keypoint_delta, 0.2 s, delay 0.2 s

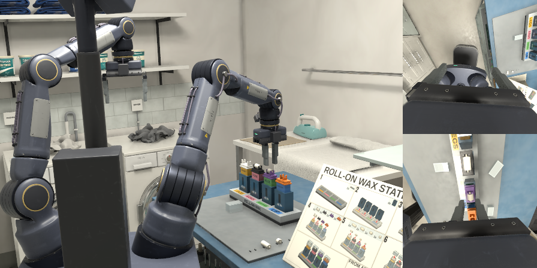R 226 420 1538, 1 100 1, 90 -1 44, 26. L -251 165 1451, 0 100 0, 99 0 11, 110. Base. Camera 622, -1 20 98, 100 4 0

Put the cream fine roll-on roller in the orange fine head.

R495494420 L500500499500500500500500501 B500500500
